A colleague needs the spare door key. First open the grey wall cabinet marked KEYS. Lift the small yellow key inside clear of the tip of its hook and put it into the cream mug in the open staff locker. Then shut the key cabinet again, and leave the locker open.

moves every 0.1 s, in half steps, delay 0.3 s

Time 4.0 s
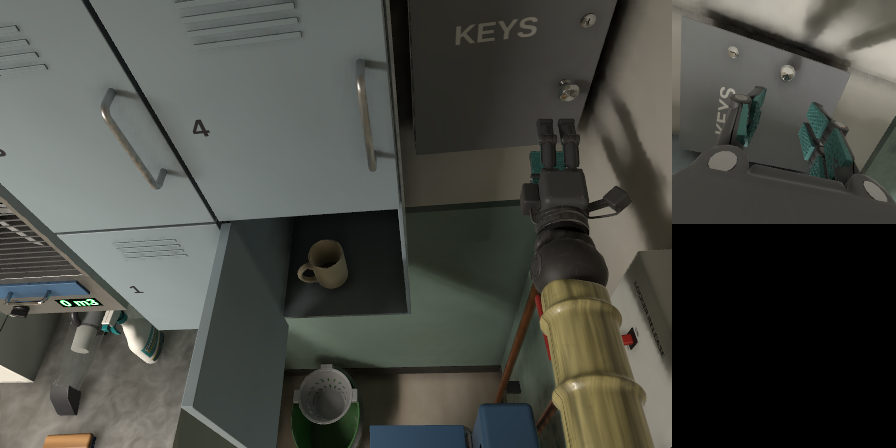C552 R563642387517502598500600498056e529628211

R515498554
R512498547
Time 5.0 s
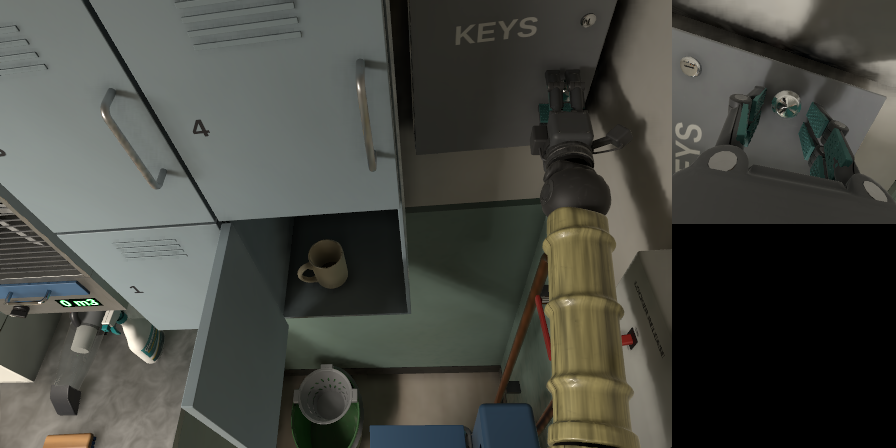C552 R572642412518504598499600496056e530654240

hold
R498500501
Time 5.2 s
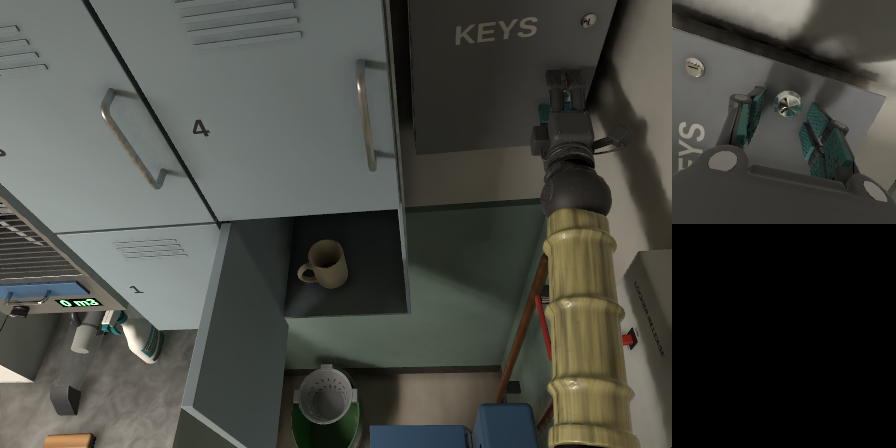C552 R572641411518503598499600497056e530654240

hold
hold
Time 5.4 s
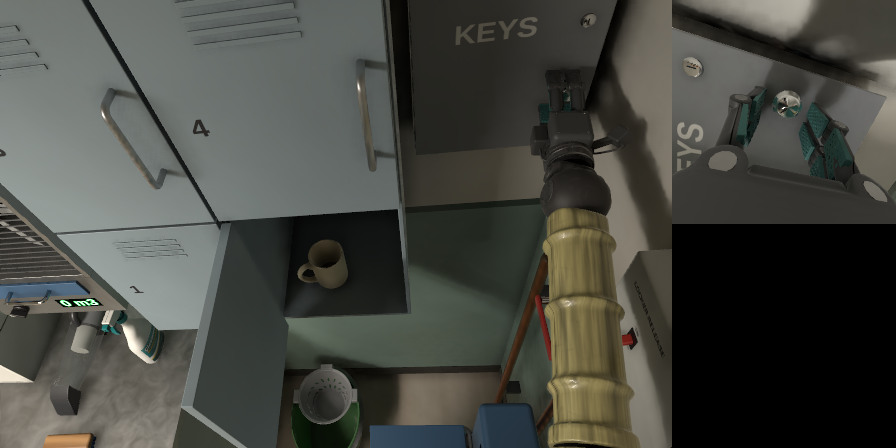C552 R572642412518503598499600497056e530654240

hold
R500498500500502500464
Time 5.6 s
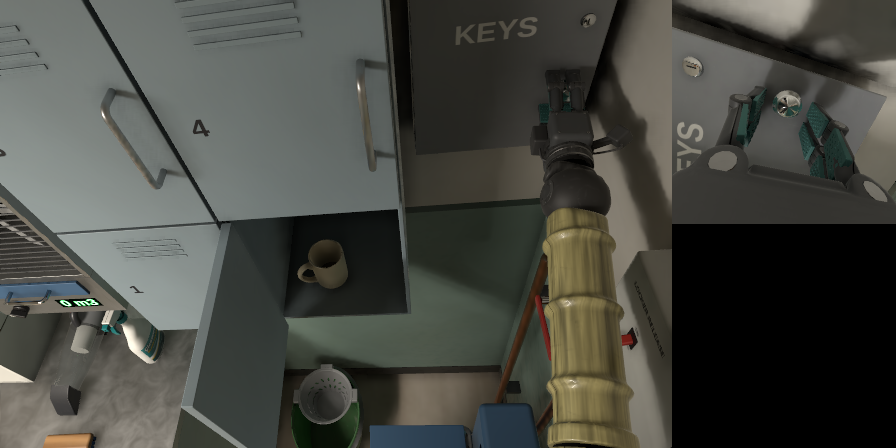C552 R572642412518503598499600497056e530654240

hold
hold
hold
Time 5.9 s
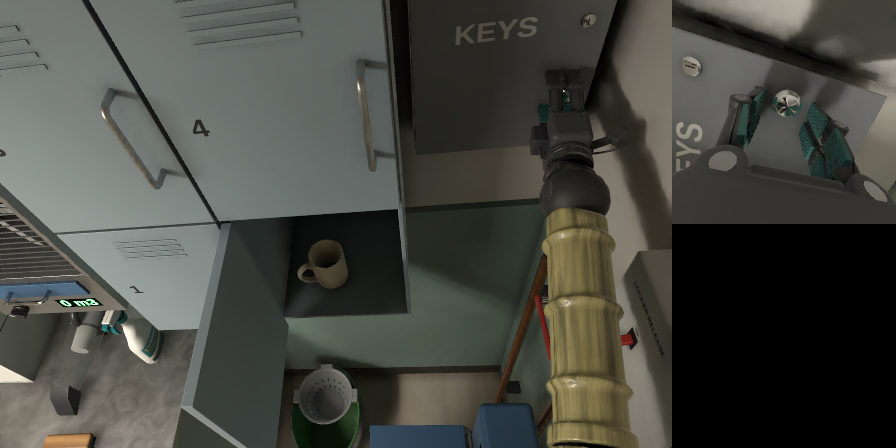C552 R572642412518503598499600497056e529654240

hold
R499500498
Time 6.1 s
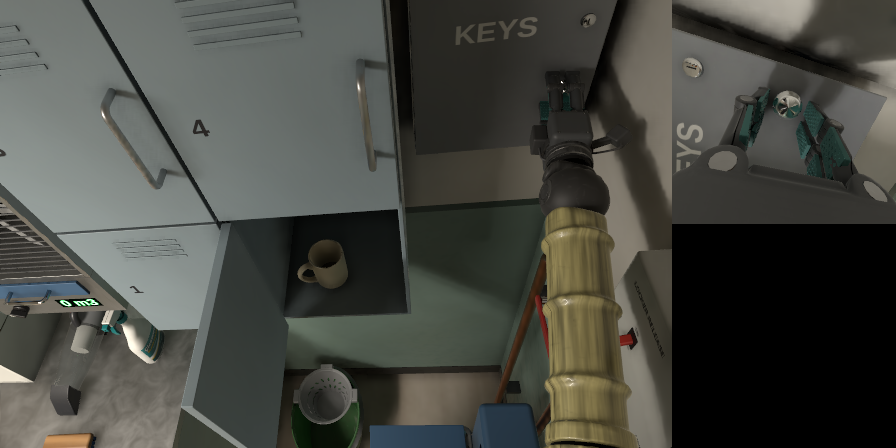C552 R572641412519503598499600497037e529653241

R495498480498498501500
R489498455
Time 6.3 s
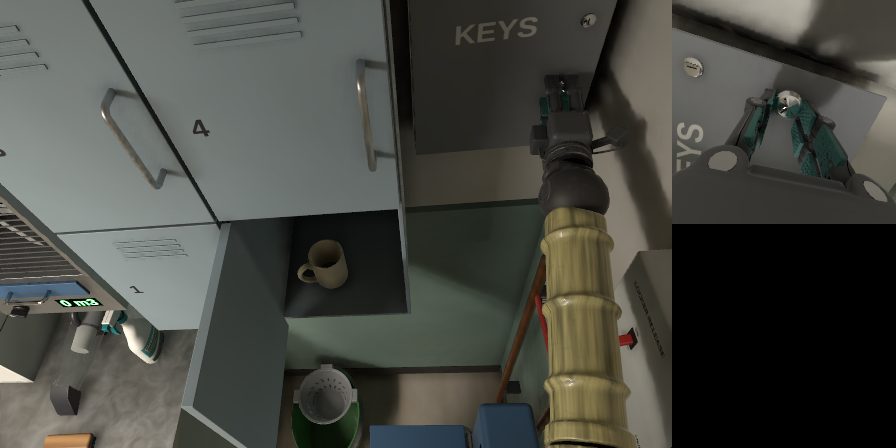C552 R572641412519503598499600497033e529653241

R479498428496496500500
R469498411493496500500
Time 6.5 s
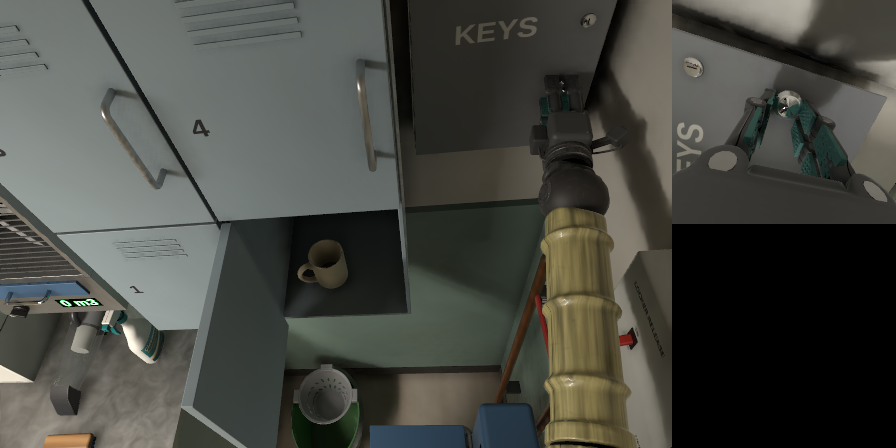C552 R572641412519503598499600497033e529653240

R460498409493494500500
R455498415493494500500
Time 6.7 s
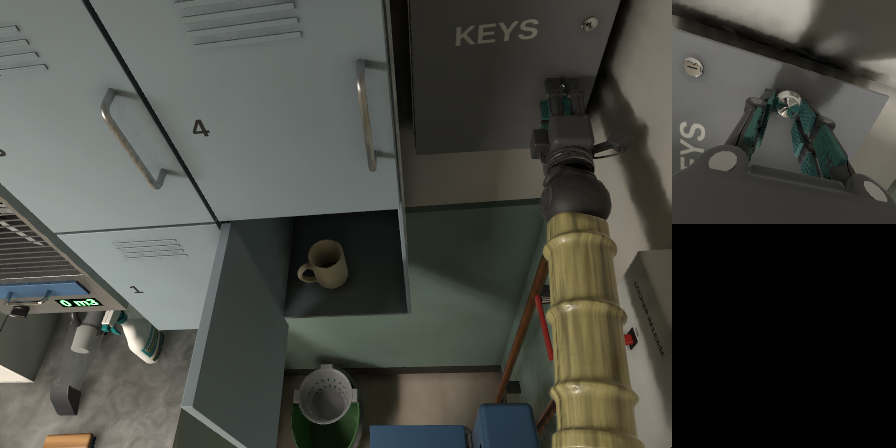C552 R571641408519502598499600498033e530649235

R447498418493494500500
R439498420492494498500
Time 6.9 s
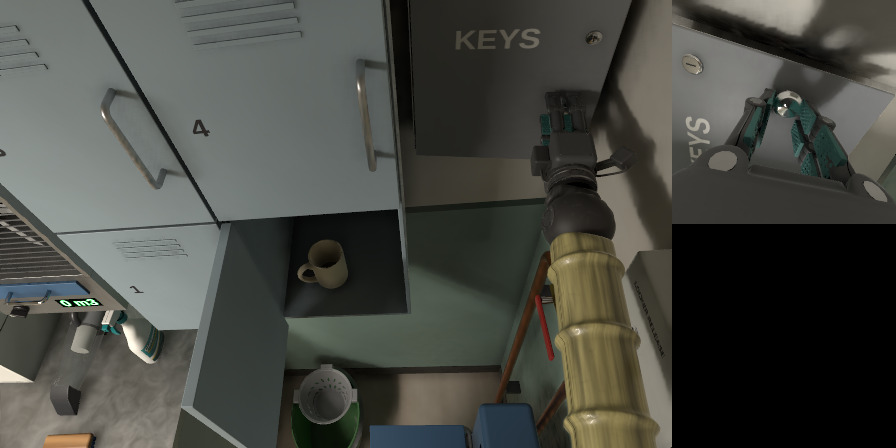C552 R568641399518503598499600497034e532640225

R432498427492494498500e469438427
R428496432492494498500e464442433
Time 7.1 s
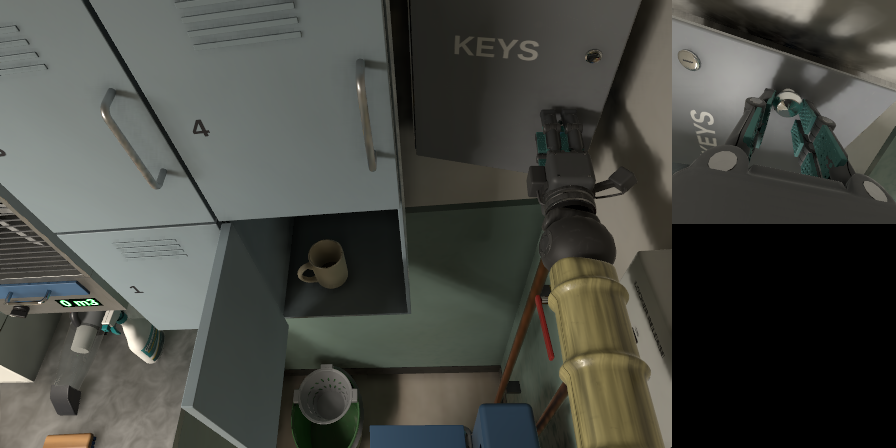C552 R564642389516504599498600496034e532633215

R420496439492494498500e458446439
R416496444494494499500e456450447
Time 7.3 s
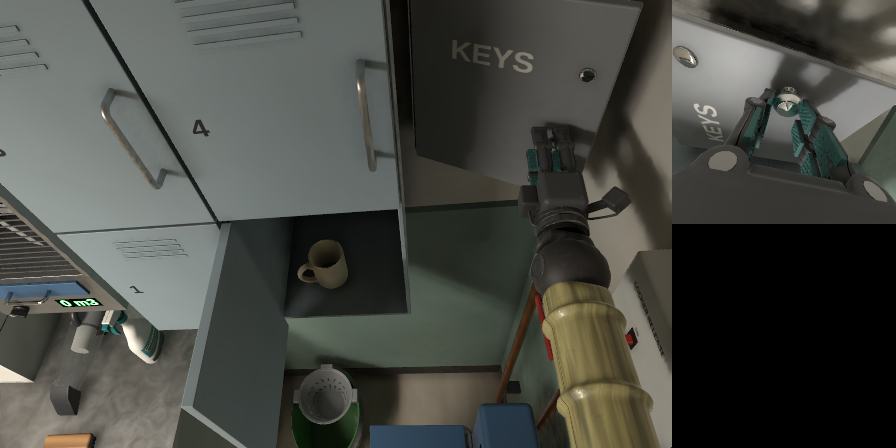C552 R558642380515506599498600495034e530626206

R412496453494492499500e454454456
R415496461e454460463
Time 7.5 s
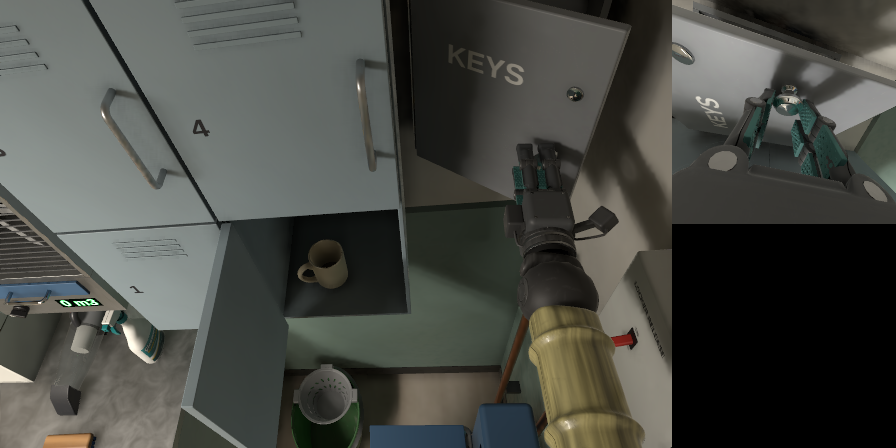C552 R550642373513507599498600493034e525619199

R423496470494494499500e456468471
R434496480e464476480
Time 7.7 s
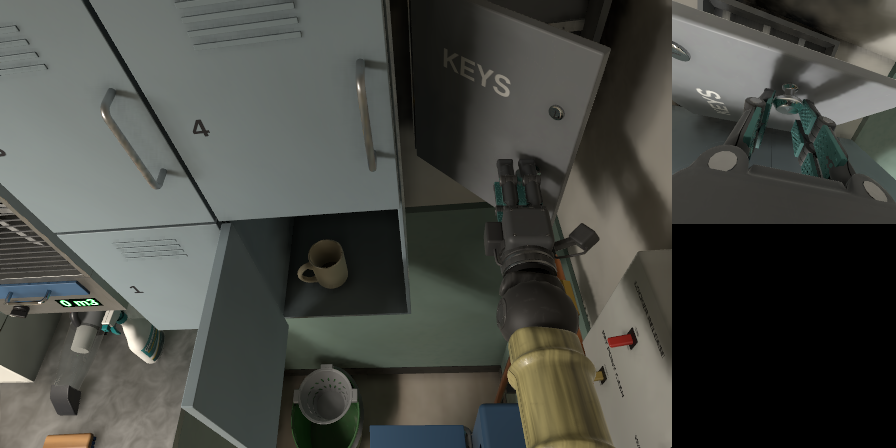C552 R542642366512509599498600492034e520613193

R452496487494496499500e474484488
R464496492
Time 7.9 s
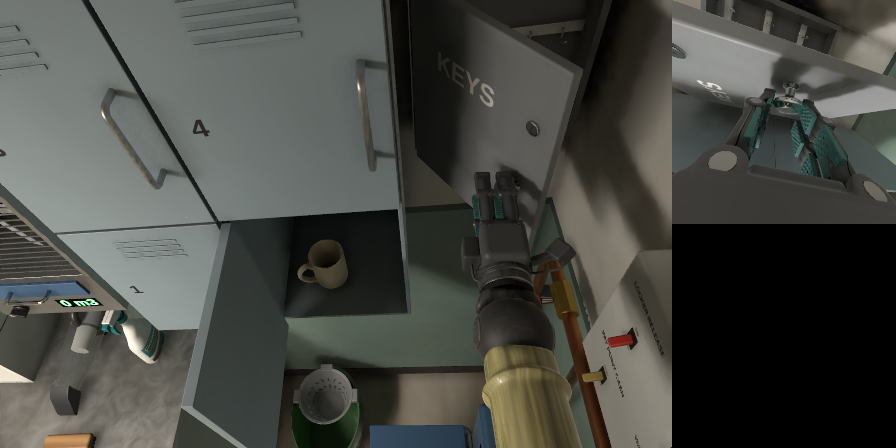C552 R533642362510510599498600491034e514609189

R463496493497496499500
R450496491497496499500
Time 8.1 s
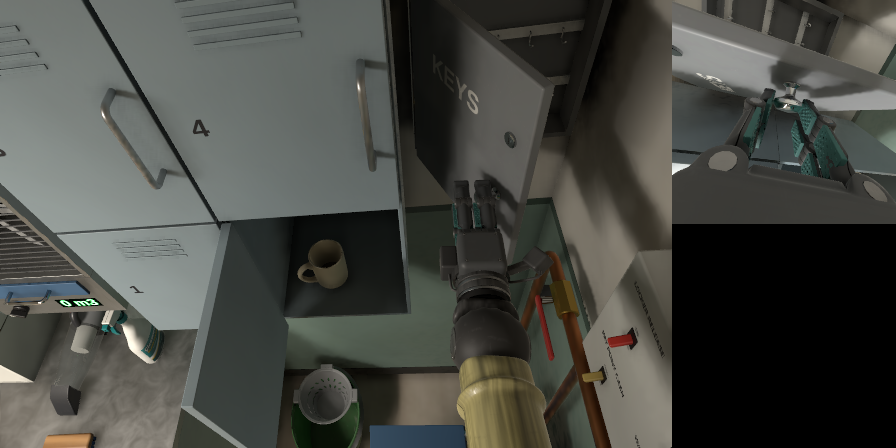C552 R526642360509511599498599489034e510606187

R436496492
R431496495496496498500
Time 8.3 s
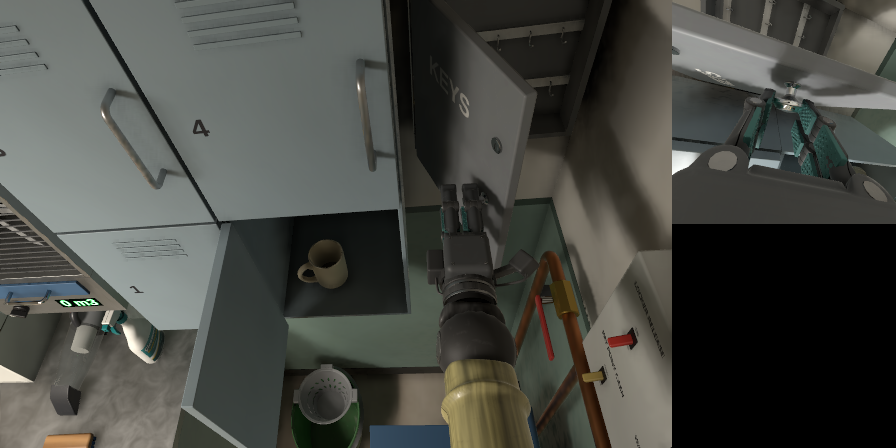C552 R522642359508512599498599488034e507604186

R441494496
R461494498496496500500
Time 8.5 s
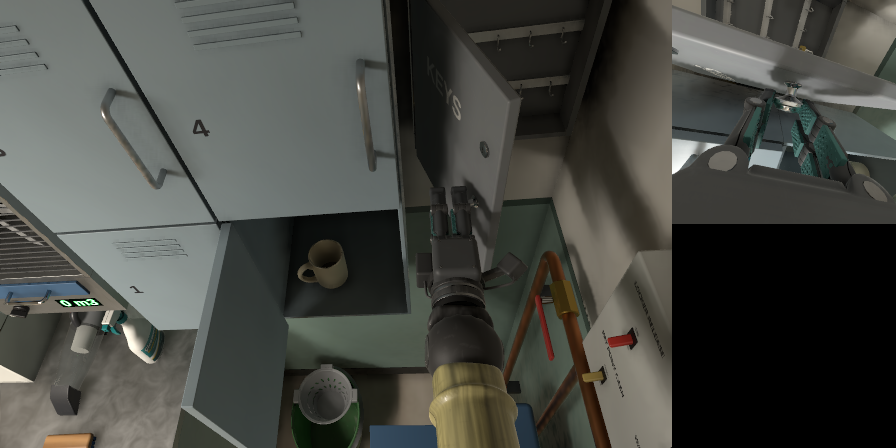C552 R517642358507512599499599488034e504603186

R482494497
hold
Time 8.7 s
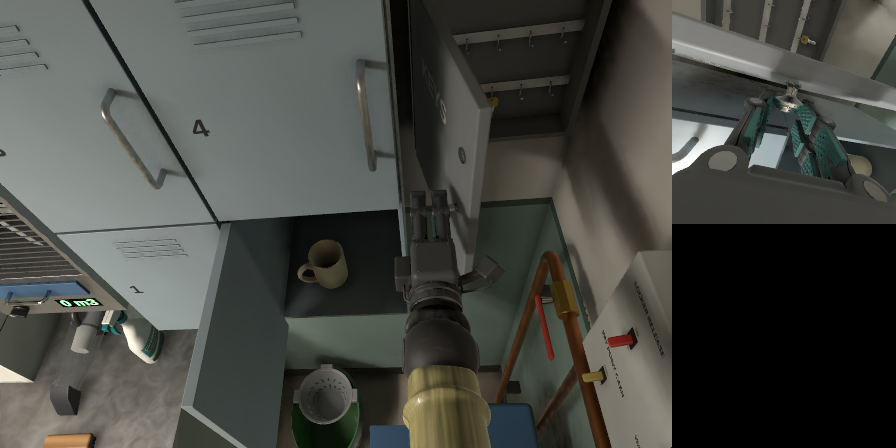C552 R510642357506513599499599487034e498601186

R498494497500500500500
R498494497
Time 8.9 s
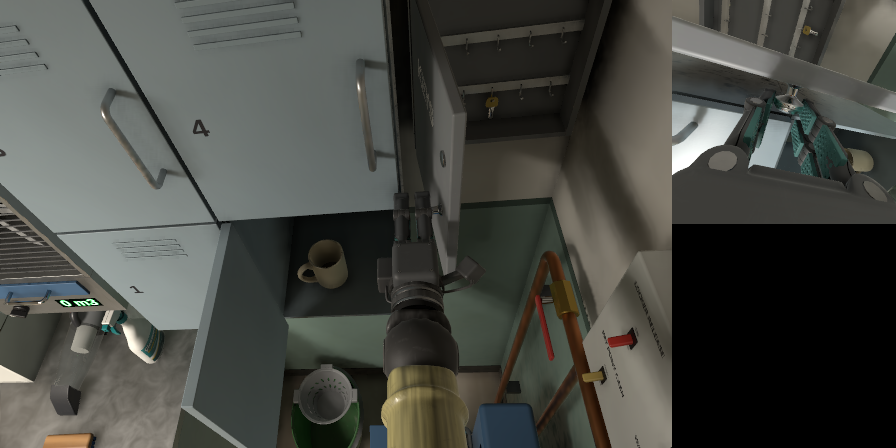C552 R505642357506514599499599486034e495599186

hold
R496498498
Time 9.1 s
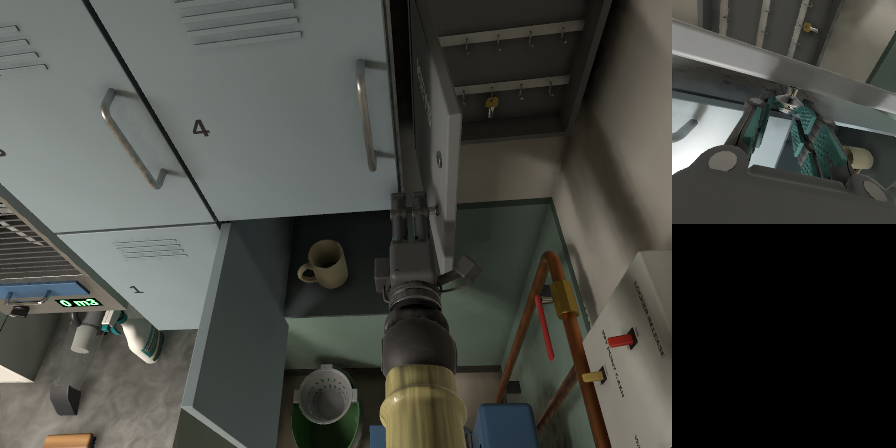C552 R505642357505514599499599486034e496600186

hold
hold
